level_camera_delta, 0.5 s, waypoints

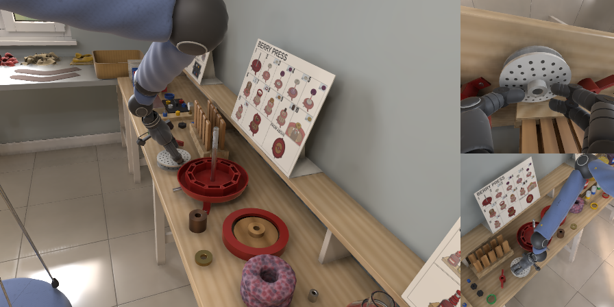R -152 635 1063, 37 86 36, -48 -15 87, 42, tips 0 -33 159, 15 32 160, -15 32 160. Base. Camera 1452, 4 50 86, 100 -8 0

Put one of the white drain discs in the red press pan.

R500500500500500500481t500507500i500489500m500489500
